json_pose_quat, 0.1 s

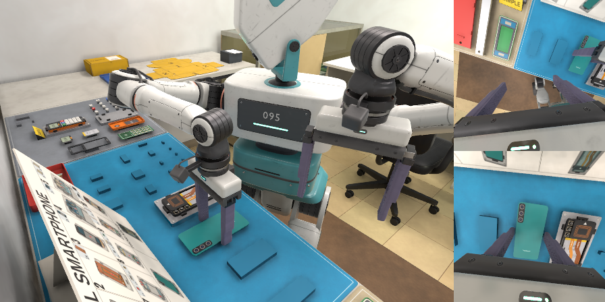R 423 -33 19, 0 0 -100, -45 -89 0, 81. L 393 213 171, 0 0 -100, 0 -100 0, 128. Base. Camera 840 198 514, -77 -37 -52, -44 90 0
{"right": {"position": [0.423, -0.033, 0.019], "rotation": [0.002, 0.973, -0.230, 0.000], "gripper": 0.081}, "left": {"position": [0.393, 0.213, 0.171], "rotation": [0.000, 1.000, 0.001, 0.001], "gripper": 0.128}, "base": [0.000, 0.000, 0.000]}

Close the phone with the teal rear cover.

{"right": {"gripper": 0.070}}
